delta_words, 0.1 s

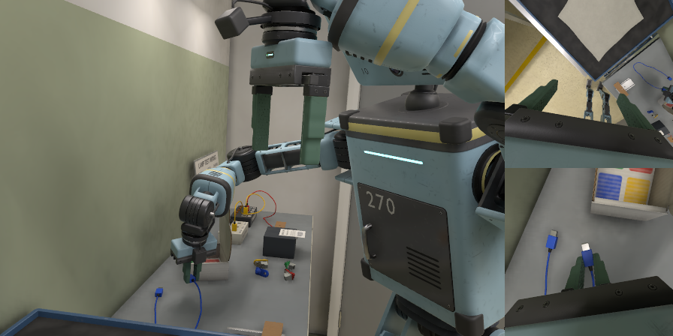R -140 482 1076, -8 96 28, 84 -9 53, 17. L 39 55 509, 0 100 0, -43 0 90, 110. Base. Camera 542, 1 16 99, 100 -5 0

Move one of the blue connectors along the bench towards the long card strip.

R right 20 up 8 near 5 tipnear 1 ccw 16 tipright 6 close 17 L down 1 B500500500
